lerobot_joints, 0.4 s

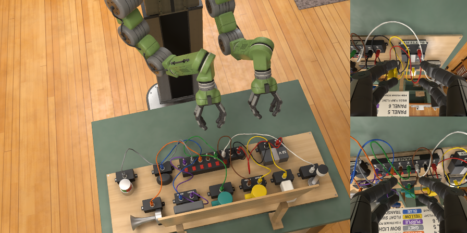R joints -37 5 38 93 107 136 68, 536 36 189, 56 -2 -83, 6 100 2, 37, tips 18 -27 147, 18 26 147, -18 26 147, -18 -26 147. L joints 10 -15 52 101 137 132 33, 535 250 189, 56 -1 -83, 3 100 1, 40, tips 18 28 146, 18 -28 147, -18 -28 147, -18 28 147. Torso joints 682. Base. Camera 1217 -135 1496, -49 3 -87, 19 98 -8
{"right_j1.pos": -37.3, "right_j2.pos": 4.8, "right_j3.pos": 38.2, "right_j4.pos": 93.2, "right_j5.pos": 107.0, "right_j6.pos": 136.2, "right_j7.pos": 68.2, "right_grip.pos": 30, "right_thumb_x.pos": 18.4, "right_thumb_y.pos": -27.0, "right_thumb_z.pos": 147.0, "right_index_x.pos": 18.4, "right_index_y.pos": 26.4, "right_index_z.pos": 146.6, "right_middle_x.pos": -18.4, "right_middle_y.pos": 26.0, "right_middle_z.pos": 146.8, "right_ring_x.pos": -18.4, "right_ring_y.pos": -26.5, "right_ring_z.pos": 146.8, "left_j1.pos": 9.8, "left_j2.pos": -14.8, "left_j3.pos": 52.2, "left_j4.pos": 101.0, "left_j5.pos": 137.4, "left_j6.pos": 132.3, "left_j7.pos": 33.1, "left_grip.pos": 32, "left_thumb_x.pos": 18.4, "left_thumb_y.pos": 27.9, "left_thumb_z.pos": 146.5, "left_index_x.pos": 18.4, "left_index_y.pos": -28.1, "left_index_z.pos": 146.7, "left_middle_x.pos": -18.4, "left_middle_y.pos": -27.9, "left_middle_z.pos": 146.5, "left_ring_x.pos": -18.4, "left_ring_y.pos": 27.9, "left_ring_z.pos": 146.7, "t1.pos": 682.1, "forward.pos": 0.0, "left.pos": 0.0, "turn_left.pos": 0.0}

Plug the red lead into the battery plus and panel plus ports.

{"right_j1.pos": -25.7, "right_j2.pos": -7.5, "right_j3.pos": 43.4, "right_j4.pos": 105.7, "right_j5.pos": 111.3, "right_j6.pos": 137.8, "right_j7.pos": 55.7, "right_grip.pos": 38, "right_thumb_x.pos": 18.4, "right_thumb_y.pos": -31.1, "right_thumb_z.pos": 147.0, "right_index_x.pos": 18.4, "right_index_y.pos": 31.0, "right_index_z.pos": 146.7, "right_middle_x.pos": -18.4, "right_middle_y.pos": 30.6, "right_middle_z.pos": 146.9, "right_ring_x.pos": -18.4, "right_ring_y.pos": -31.0, "right_ring_z.pos": 146.9, "left_j1.pos": 2.5, "left_j2.pos": -18.0, "left_j3.pos": 53.0, "left_j4.pos": 105.8, "left_j5.pos": 132.9, "left_j6.pos": 132.9, "left_j7.pos": 38.7, "left_grip.pos": 40, "left_thumb_x.pos": 18.4, "left_thumb_y.pos": 32.7, "left_thumb_z.pos": 146.5, "left_index_x.pos": 18.4, "left_index_y.pos": -32.5, "left_index_z.pos": 146.7, "left_middle_x.pos": -18.4, "left_middle_y.pos": -33.4, "left_middle_z.pos": 146.6, "left_ring_x.pos": -18.4, "left_ring_y.pos": 33.4, "left_ring_z.pos": 146.7, "t1.pos": 682.2, "forward.pos": -0.1, "left.pos": 0.1, "turn_left.pos": 0.0}
